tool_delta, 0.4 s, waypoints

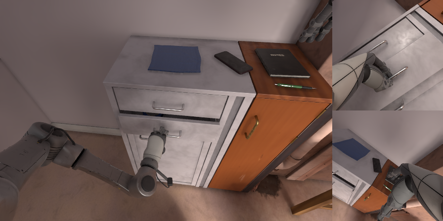R 334 180 346, 0 100 0, 12 0 99, 104, tips 9 -10 133, 25 112 135, 7 113 135, -11 113 131. L -9 623 417, 19 59 78, -14 81 -58, 5, tips 17 -42 134, 25 -64 135, 7 -63 136, -10 -44 66. Camera 683, 0 74 68, 100 0 0

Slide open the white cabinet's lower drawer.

R500499499500500500500 L511561416500500500495t500486495i499508497m499509496r500499496
